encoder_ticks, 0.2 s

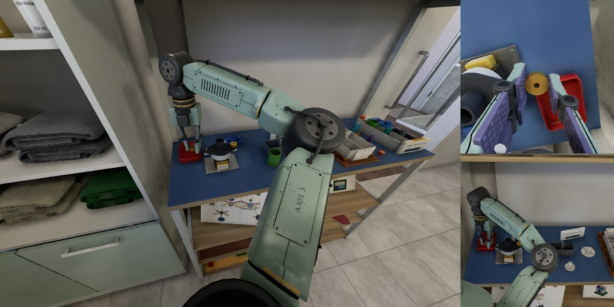R joints 33 112 -74 93 113 -104 -113, 693 148 121, 0 -1 -100, 3 100 -1, 23. Torso joints 570. Camera 242 2 451, 78 2 -63, 3 -100 0
2428,3321,1202,3110,3336,869,765,23,570

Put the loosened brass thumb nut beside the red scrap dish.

2431,3346,1159,3141,3363,931,1102,18,570
